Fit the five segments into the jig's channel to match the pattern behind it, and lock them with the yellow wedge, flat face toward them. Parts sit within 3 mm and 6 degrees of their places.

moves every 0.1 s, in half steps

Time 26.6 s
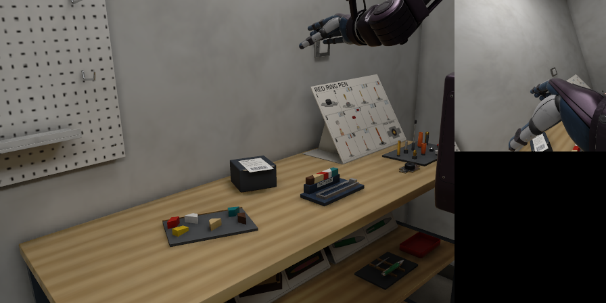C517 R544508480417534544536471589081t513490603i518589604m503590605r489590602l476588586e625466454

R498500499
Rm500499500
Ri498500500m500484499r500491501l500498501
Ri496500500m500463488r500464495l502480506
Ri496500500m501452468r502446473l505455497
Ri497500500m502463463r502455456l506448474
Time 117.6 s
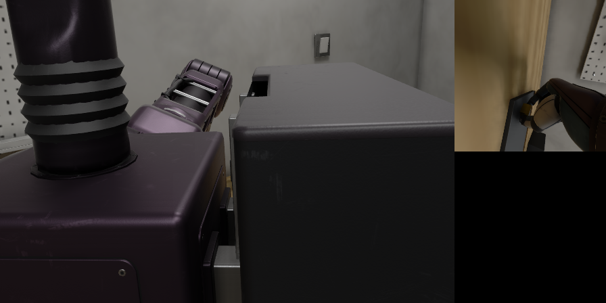C517 R463617476547564560421500561007t513524604i513551605m505537558r492534552l483533548e489526432

Rm500500497r500500498l500500498
R500496497
R500476497m500500498r500500498l500500498
R500450497m500500498r500500498
R498420499
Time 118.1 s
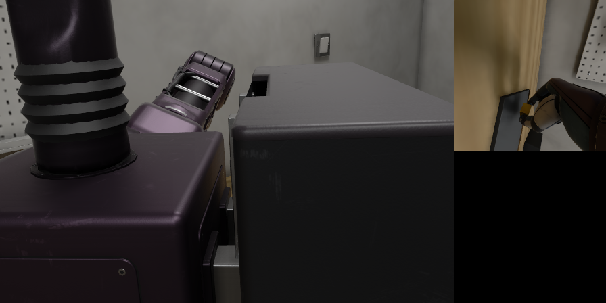C517 R463611476547564561421500561007t513524604i513551606m505537555r492533549l482533545e490522431

R500402497
R498400499t502512497m500501498r499501499l500501499
R498412499
R498444499
hold
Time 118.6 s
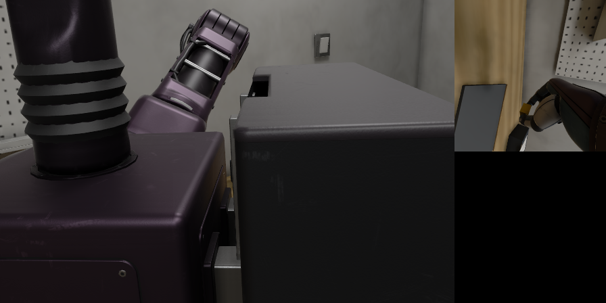C517 R463592476547564561421500561007t513524604i513551606m505538553r491534548l482534544e496507424

Rr500501499l500501499
hold
hold
B499499500
B494496500
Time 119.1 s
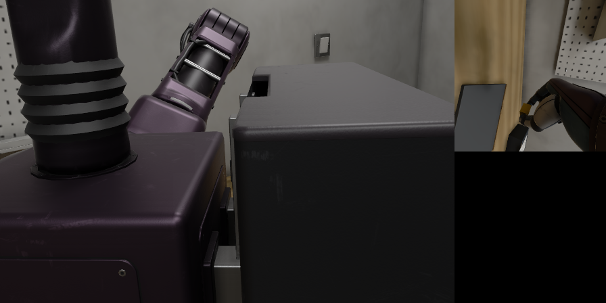C517 R463592476547564561421500561007t513524604i513551606m505538552r492535547l482535543e497506423

B488491500
B481486500
B474481500
B468476500
B462471499
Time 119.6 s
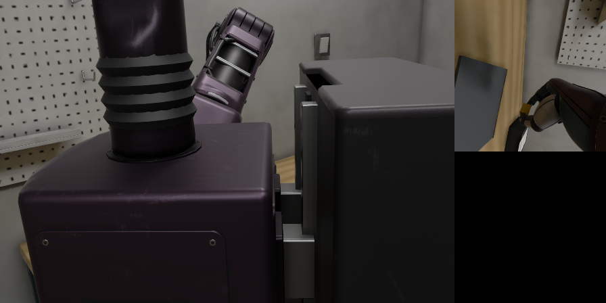C517 R476592484547564561421500561007t513524604i513551606m505538552r492535547l482535543e508506430

B458468499
R501498498 B453465500
B449462500
B444459500
B442457499
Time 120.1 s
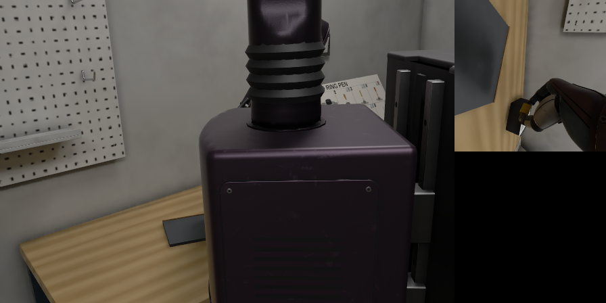C517 R500592499547564560421500562007t513524604i513551606m505538552r492535547l482535543e534506446

B440455499
B440455499
B440455500
B440455500
B441456500
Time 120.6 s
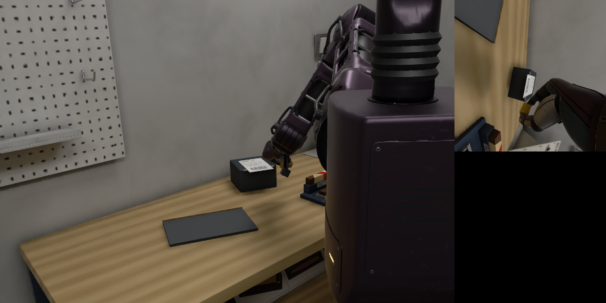C517 R537592521547564560421500562007t513524604i513551606m505538552r492535547l482535543e567506466

B442457499
B445459499
B449461499
B452464500
B456467500
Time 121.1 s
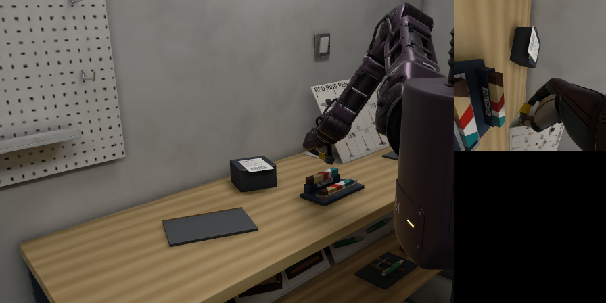C517 R566592538547564560421500562007t513524604i513551606m505538552r492535547l482535543e597506484

B462472500
B467475500
B473480500
B480485500
B487490500
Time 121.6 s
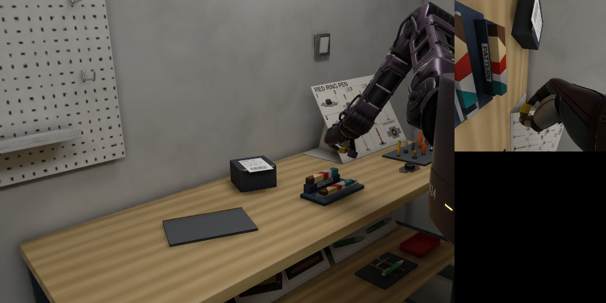C517 R582592548547564560421500562007t513524604i513551606m505538552r492535547l482535543e613506494

R495498496500500500500 B493495500
hold
hold
R500502497494500508500
R502506497486502519500
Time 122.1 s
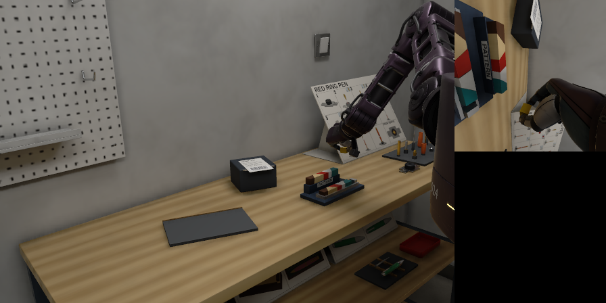C517 R582592548545567559421499562007t513524604i513551606m505538552r492535547l482535543e616506495

R506508495477502530500
R508506493468502539500
R512506491461504548500
R513506492456506555500
R514508491455506556500
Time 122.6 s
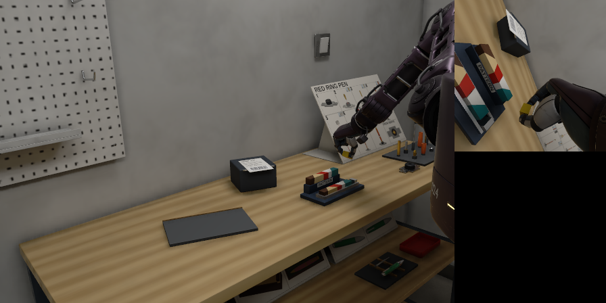C517 R584595546517593534426489567007t513524604i513551606m505538552r492535547l482535543e628506489

R514510491451508556500
R513512490449508552500
R512514491447508550500
R510514493446508549500
R510516493444506545500
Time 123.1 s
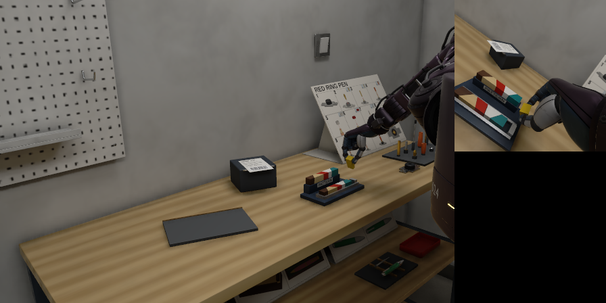C517 R586599543475597492436490576007t513524604i513551606m505538552r492535547l482535543e638514487

R508516493446504542500
R508518493452504537500
R505518494462504531500
R502516494470502523500
R499514494483500512500
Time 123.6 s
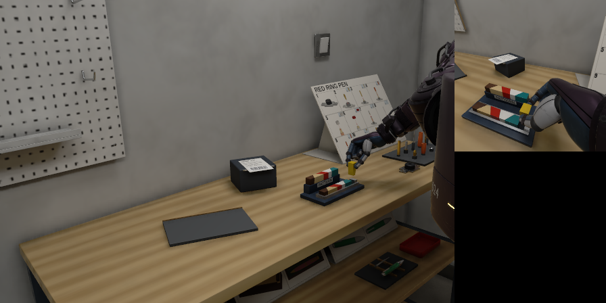C517 R587602541451579462439500580007t513524604i513551606m505538552r492535547l482535543e635524492

R498510496491500506500
R500506497
R498502499
R498500499
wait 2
R497504498503498502500
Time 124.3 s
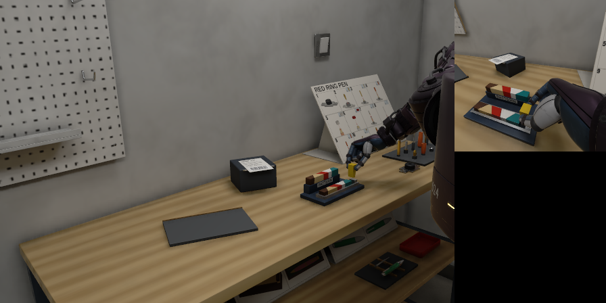C517 R587604541450577460439501579007t513524604i513551606m505538552r492535547l482535543e635526493

R495510496505496504500
R495514496
R495514496
R497514498e500518503
R497514498
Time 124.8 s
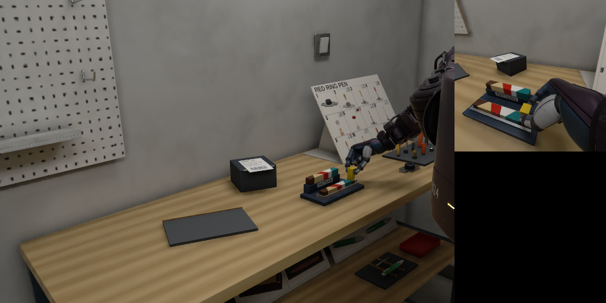C517 R587607541449577461438499578007t513524604i513551606m505538552r492535547l482535543e635529493

R497514498
R497514498
R497512498
R498510496
R497506498
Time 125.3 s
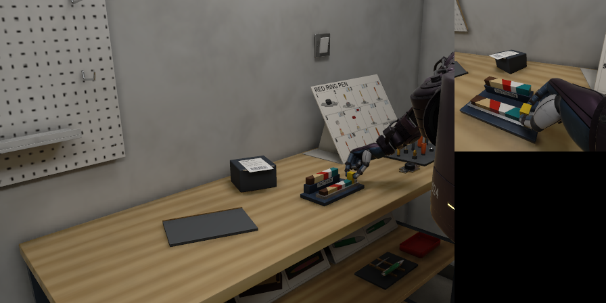C517 R587610541449577461438499578007t513524604i513551606m505538552r492535547l482535543e635532494

R498504499t500512497r500501500
R498502499
hold
R497502498
hold
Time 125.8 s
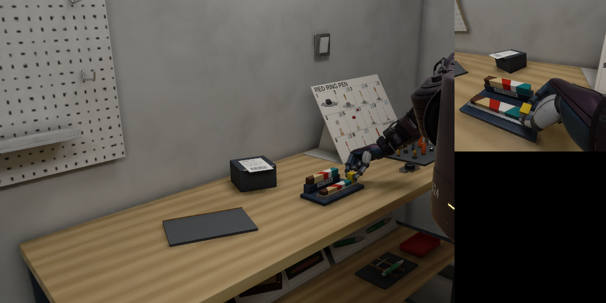C517 R587611541449577461438499578007t514524604i513551605m505538552r492536547l482535543e635533494

hold
Rt500506498i501494498
Rt500499500i500499500
Rt500498500i500502500
Rt500496500i500504500
Rt500496500i500505500
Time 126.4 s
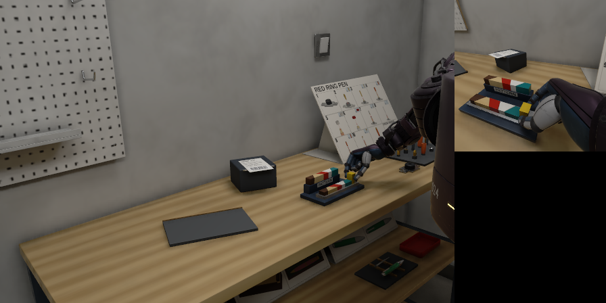C517 R587611541449577461438499578012t514521604i513554606m505538552r492536547l482535543e635533494

hold
Rt499500500i499504500m500499504r500500501l500500502
Rm500498506r500498505l500499502
Rm500499507r500499504l500498505
Rm500500505l500499503
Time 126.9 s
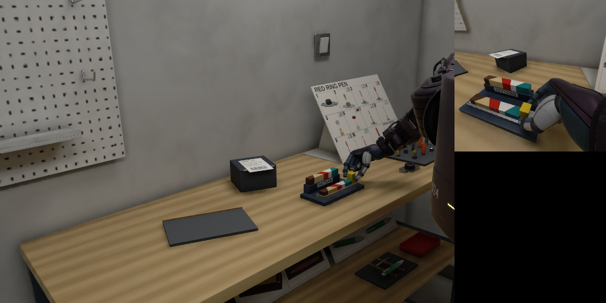C517 R587611541449577461438499578015t513520604i512559606m505536559r492534551l482533546e635533494

Rm500500504r500500502
Rm500500502l501500501
Rm500500502r500500502l501500501
R498496499r500500502
R498480499l500500501
R500458497r500500502l500500501
R500434493l500500501
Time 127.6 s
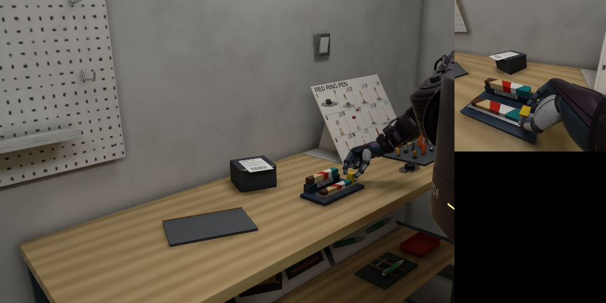C517 R587608541449577461438499578015t513520604i512559606m506536562r492534554l482533548e635530493

R504418488t500494500i500505500l500500501
R513412480t500488500i500511500l500500501
R523416470t500489500
R531428458
R536446452r500499500
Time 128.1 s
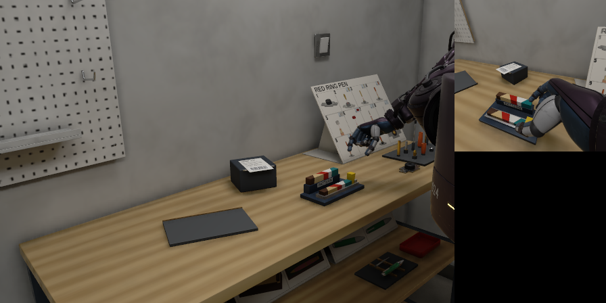C517 R591589535449577462438499579030t513510604i512569606m505536562r492534555l482533550e640514485

R532466457
R522480467e520486473
R512492481e512496487
Re505502496
hold
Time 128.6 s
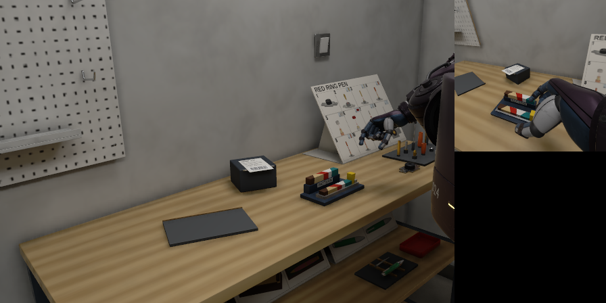C517 R596584529449577461438499579032t513509604i512569606m505536562r492533555l482533550e644509479

hold
hold
hold
hold
hold
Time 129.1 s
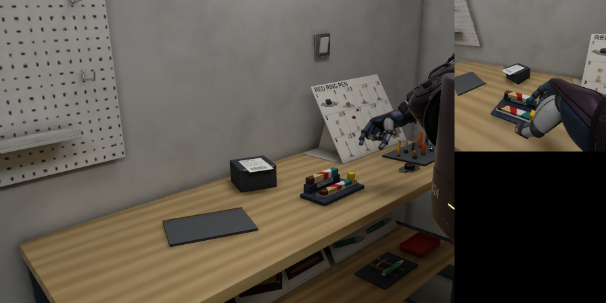C517 R596584529449577461438499578032t513509604i512569606m505536562r492533555l482533550e644509479

hold
hold
